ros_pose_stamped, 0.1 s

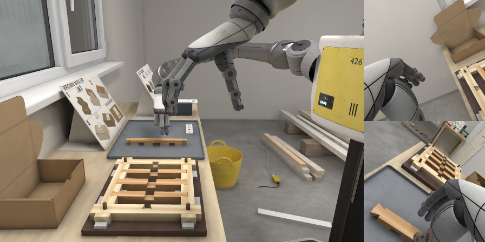R 581 -397 71, 0 0 -100, 21 98 0, 29, tips 15 28 134, 25 73 135, 7 73 135, -11 43 71. L 603 202 331, 0 0 -100, -100 0 0, 104, tips 9 10 133, 25 -112 135, 6 -113 135, -11 -113 131. Base. Camera 743 645 448, -21 -93 -31, -98 22 1
right_pose: {position: {x: 0.5810, y: -0.3971, z: 0.0712}, orientation: {x: 0.108, y: 0.994, z: 0.000, w: 0.001}}
right_gripper: {position: 0.0285}
right_thumb: {thumb_x: 0.0149, thumb_y: 0.0283, thumb_z: 0.1338}
right_index: {index_x: 0.0253, index_y: 0.0731, index_z: 0.1353}
right_middle: {middle_x: 0.0067, middle_y: 0.0730, middle_z: 0.1355}
right_ring: {ring_x: -0.0106, ring_y: 0.0432, ring_z: 0.0715}
left_pose: {position: {x: 0.6026, y: 0.2017, z: 0.3310}, orientation: {x: 0.707, y: -0.707, z: -0.001, w: 0.000}}
left_gripper: {position: 0.1037}
left_thumb: {thumb_x: 0.0088, thumb_y: 0.0099, thumb_z: 0.1331}
left_index: {index_x: 0.0249, index_y: -0.1125, index_z: 0.1348}
left_middle: {middle_x: 0.0065, middle_y: -0.1126, middle_z: 0.1353}
left_ring: {ring_x: -0.0114, ring_y: -0.1132, ring_z: 0.1313}
base: {forward: 0.0000, left: 0.0000, turn_left: 0.000}

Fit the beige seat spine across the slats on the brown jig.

right_pose: {position: {x: 0.5811, y: -0.4000, z: 0.0559}, orientation: {x: 0.108, y: 0.994, z: -0.002, w: -0.001}}
right_thumb: {thumb_x: 0.0146, thumb_y: 0.0277, thumb_z: 0.1344}
right_index: {index_x: 0.0253, index_y: 0.0732, index_z: 0.1353}
right_middle: {middle_x: 0.0072, middle_y: 0.0727, middle_z: 0.1352}
right_ring: {ring_x: -0.0106, ring_y: 0.0432, ring_z: 0.0720}
left_pose: {position: {x: 0.6027, y: 0.2018, z: 0.3309}, orientation: {x: 0.707, y: -0.707, z: -0.002, w: 0.000}}
base: {forward: 0.0002, left: 0.0001, turn_left: 0.000}
